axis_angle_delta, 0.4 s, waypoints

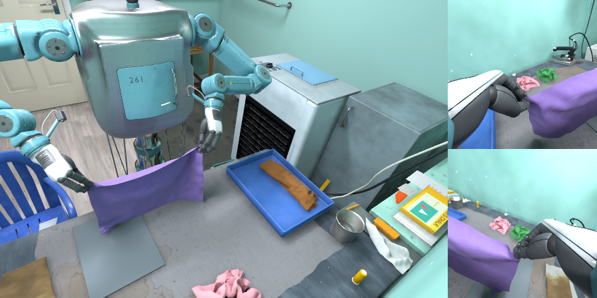R 377 -277 269, 7 47 -88, 100 0 8, 0, tips 15 43 125, 23 49 125, 6 49 127. L 377 74 268, 7 -47 -88, -100 1 -8, 0, tips 16 -44 122, 22 -52 125, 5 -52 124. Base. Camera 945 -253 814, -62 46 -64, 53 84 9

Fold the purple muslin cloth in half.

right position: 0.0 0.0 0.0; rotation: -0.97 -0.13 -0.22 0.6; gripper: 0.1; thumb: 0.3 2.8 -1.2; index: -0.4 -1.8 -0.8; middle: -0.2 -1.1 -0.6
left position: 0.0 0.0 0.0; rotation: -0.52 0.79 -0.32 0.1; thumb: 0.2 -1.8 -0.8; index: -0.2 1.2 -0.5; middle: 0.0 0.4 -0.1
base: 0.0 0.0 0.0
